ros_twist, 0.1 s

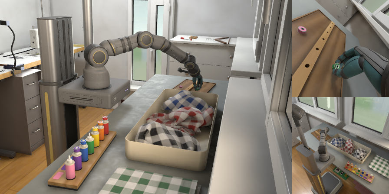R 512 452 44, 2 5 -100, 44 90 5, 13, tips 13 26 105, 20 53 105, 5 50 106. Base. Camera 724 -1328 580, -27 91 -32, 95 30 2

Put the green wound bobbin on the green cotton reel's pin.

twist: {linear: {x: 0.000, y: 0.000, z: 0.000}, angular: {x: 0.00, y: 0.00, z: 0.00}}
gripper: {position: 0.000}
thumb: {thumb_x: 0.000, thumb_y: 0.000, thumb_z: 0.000}
index: {index_x: 0.000, index_y: 0.000, index_z: 0.000}
middle: {middle_x: 0.000, middle_y: 0.000, middle_z: 0.000}
cmd_vel: {linear: {x: 0.000, y: 0.000}, angular: {z: 0.00}}
